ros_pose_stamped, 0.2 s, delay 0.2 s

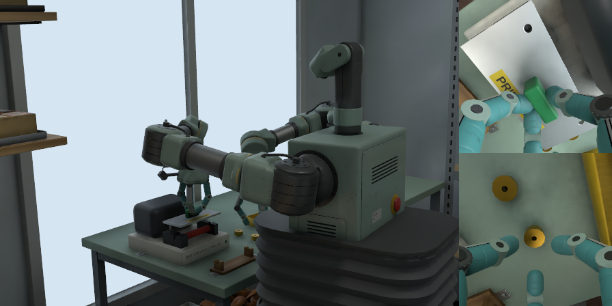R 443 -238 62, -1 0 -100, -90 -44 0, 37, tips 0 -27 146, 23 13 146, -23 13 146. L 537 -55 131, 5 -2 -100, 99 -11 5, 10, tips 0 19 146, 6 -7 142, -7 -7 142. Base. Camera -576 1279 658, 58 -79 -20, -81 -59 -3
right_pose: {position: {x: 0.4430, y: -0.2385, z: 0.0620}, orientation: {x: -0.849, y: 0.528, z: 0.003, w: 0.001}}
right_gripper: {position: 0.0374}
right_thumb: {thumb_x: 0.0000, thumb_y: -0.0271, thumb_z: 0.1465}
right_index: {index_x: 0.0231, index_y: 0.0132, index_z: 0.1462}
right_middle: {middle_x: -0.0230, middle_y: 0.0131, middle_z: 0.1462}
left_pose: {position: {x: 0.5371, y: -0.0546, z: 0.1306}, orientation: {x: 0.744, y: 0.668, z: 0.012, w: 0.024}}
left_gripper: {position: 0.0099}
left_thumb: {thumb_x: 0.0000, thumb_y: 0.0195, thumb_z: 0.1463}
left_index: {index_x: 0.0062, index_y: -0.0073, index_z: 0.1425}
left_middle: {middle_x: -0.0065, middle_y: -0.0073, middle_z: 0.1425}
base: {forward: 0.0000, left: 0.0000, turn_left: 0.000}

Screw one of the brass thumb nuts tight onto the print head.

right_pose: {position: {x: 0.4438, y: -0.2364, z: 0.0625}, orientation: {x: -0.849, y: 0.528, z: 0.003, w: 0.001}}
right_gripper: {position: 0.0371}
right_thumb: {thumb_x: 0.0000, thumb_y: -0.0277, thumb_z: 0.1467}
right_index: {index_x: 0.0227, index_y: 0.0131, index_z: 0.1458}
right_middle: {middle_x: -0.0224, middle_y: 0.0132, middle_z: 0.1459}
left_pose: {position: {x: 0.5371, y: -0.0521, z: 0.1312}, orientation: {x: 0.744, y: 0.668, z: 0.012, w: 0.024}}
left_gripper: {position: 0.0000}
left_thumb: {thumb_x: 0.0000, thumb_y: 0.0038, thumb_z: 0.1386}
left_index: {index_x: -0.0017, index_y: 0.0010, index_z: 0.1365}
left_middle: {middle_x: 0.0013, middle_y: 0.0010, middle_z: 0.1365}
base: {forward: 0.0000, left: -0.0001, turn_left: 0.000}
